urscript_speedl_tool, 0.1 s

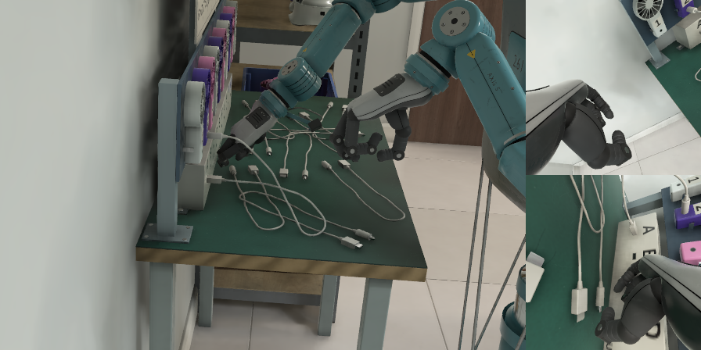R -33 585 1444, -42 86 29, -57 0 -82, 17, tips 17 25 106, 17 70 108, 7 43 74. L 173 394 996, 0 100 0, 99 0 17, 13, tips 18 -27 106, 17 -67 107, 6 -43 75. Base. Camera 605, 2 39 92, 100 -6 0

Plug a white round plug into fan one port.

speedl(in_tool([0.026, -0.005, 0.053, 0.03, 0.01, 0.04]), a=5) # right
rq_move(210) # right
set_thumb([0.007, 0.011, -0.001]) # right
set_index([0.003, -0.017, 0.001]) # right
set_middle([0.000, 0.000, 0.000]) # right
speedl(in_tool([0.000, 0.000, 0.000, 0.00, 0.00, 0.00]), a=5) # left
rq_move(219) # left
set_thumb([0.000, 0.000, 0.000]) # left
set_index([0.000, 0.000, 0.000]) # left
set_middle([0.000, 0.000, 0.000]) # left
set_base([0.000, 0.000, 0.00])
